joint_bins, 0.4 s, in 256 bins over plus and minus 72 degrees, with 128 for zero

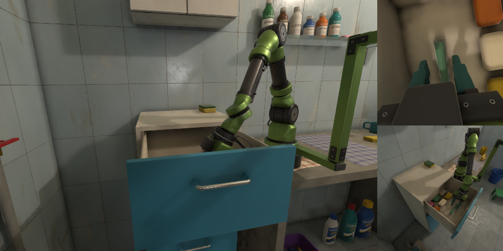R joints -24 22 8 121 -67 24 80, 410 180 72, 50 -1 -87, -1 -100 0, 42. Camera 541 637 337, -20 -95 -22, -98 21 -2

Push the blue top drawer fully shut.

147 112 148 112 170 162 64 114
